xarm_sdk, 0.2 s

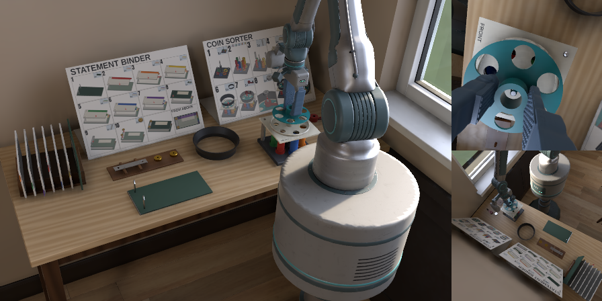R 472 -86 163, 0 0 -100, 100 2 0, 35. Base. Camera -826 689 1076, 74 -32 -59, -37 -93 3
arm.set_servo_cartesian([471.5, -86.2, 163.3, 179.9, -0.1, 90.9])
arm.set_gripper_position(327)
base.move(0.0, 0.0, 0.0)

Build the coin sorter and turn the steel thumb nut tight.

arm.set_servo_cartesian([471.5, -85.6, 158.1, 179.9, -0.1, 90.9])
arm.set_gripper_position(235)
base.move(0.1, -0.1, 0.0)
